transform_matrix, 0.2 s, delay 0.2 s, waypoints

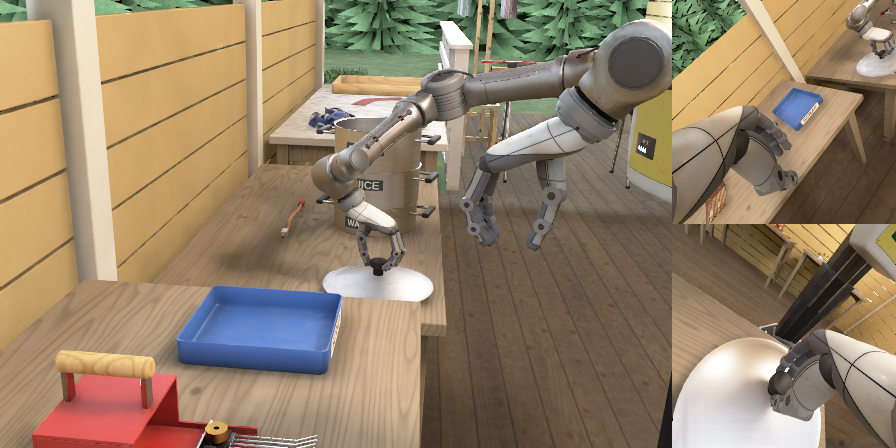R 576 -311 71, 0 -2 -100, -95 31 -1, 31, tips 15 27 134, 26 74 135, 6 75 135, -11 70 132. L 580 422 393, 0 0 -100, -82 57 0, 32, tips 15 -27 134, 25 -75 135, 6 -75 136, -11 -75 131. Base. Camera 901 1158 660, -14 -94 -32, -99 14 2
right matrix: -0.312 -0.950 0.003 0.576 -0.950 0.312 -0.024 -0.311 0.021 -0.011 -1.000 0.071; gripper: 0.031; thumb: 0.015 0.027 0.134; index: 0.026 0.074 0.135; middle: 0.006 0.075 0.135; ring: -0.011 0.070 0.132
left matrix: -0.571 -0.821 0.000 0.580 -0.821 0.571 0.001 0.422 -0.001 0.001 -1.000 0.393; gripper: 0.032; thumb: 0.015 -0.027 0.134; index: 0.025 -0.075 0.135; middle: 0.006 -0.075 0.136; ring: -0.011 -0.075 0.131
base: 0.000 0.000 0.000

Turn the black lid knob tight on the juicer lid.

right matrix: -0.919 -0.394 0.004 0.575 -0.394 0.919 -0.017 -0.311 0.004 -0.017 -1.000 0.068; gripper: 0.016; thumb: 0.017 0.054 0.125; index: 0.023 0.057 0.131; middle: 0.006 0.067 0.132; ring: -0.011 0.069 0.132
left matrix: -0.571 -0.821 0.000 0.580 -0.821 0.571 0.002 0.422 -0.002 0.001 -1.000 0.393; gripper: 0.031; middle: 0.006 -0.075 0.135; ring: -0.011 -0.076 0.131
